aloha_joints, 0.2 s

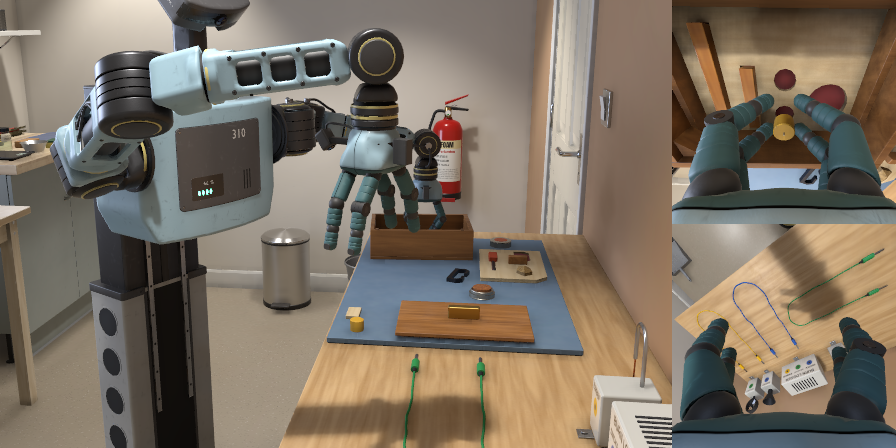R joints 119 23 -107 66 -64 97 130, 552 -141 1135, 0 0 -100, 0 100 0, 112, tips 19 -66 131, 19 66 131, -19 66 131, -19 -66 131. L joints 94 132 -104 91 -93 79 -5, 120 674 889, 0 0 -100, 82 57 0, 19, tips 19 18 131, 19 -18 131, -19 -18 132, -19 19 131. Torso joints 701. Base. Camera 1113 -918 1393, -61 75 -25, 78 62 -1
[1.636, 2.301, -1.817, 1.590, -1.618, 1.374, -0.095, 0.17, 0.019, 0.018, 0.131, 0.019, -0.018, 0.131, -0.019, -0.018, 0.132, -0.019, 0.019, 0.131, 2.072, 0.399, -1.861, 1.145, -1.121, 1.687, 2.276, 1.00, 0.019, -0.066, 0.131, 0.019, 0.066, 0.131, -0.019, 0.066, 0.131, -0.019, -0.066, 0.131, 0.701, 0.000, 0.000, 0.000]

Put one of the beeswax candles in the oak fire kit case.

[1.656, 2.295, -1.859, 1.581, -1.634, 1.344, -0.092, 0.17, 0.019, 0.018, 0.130, 0.019, -0.018, 0.131, -0.019, -0.008, 0.128, -0.019, 0.008, 0.128, 2.068, 0.403, -1.863, 1.152, -1.123, 1.681, 2.279, 1.00, 0.019, -0.066, 0.131, 0.019, 0.066, 0.131, -0.019, 0.066, 0.131, -0.019, -0.066, 0.131, 0.704, 0.000, 0.000, 0.000]
